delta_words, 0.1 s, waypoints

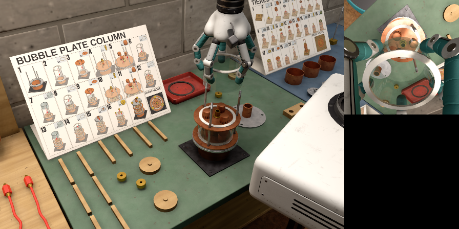R 128 405 733, 0 100 1, -55 -1 83, 94, tips 0 -56 146, 52 -17 146, 33 44 147, -33 45 147, -53 -17 147. Base. Camera 679, 0 60 80, 100 0 0

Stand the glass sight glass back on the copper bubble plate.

R left 5 down 7 near 4 tipaway 0 close 15t500506499i490503498m495491499r506492499l511502499 B500500500
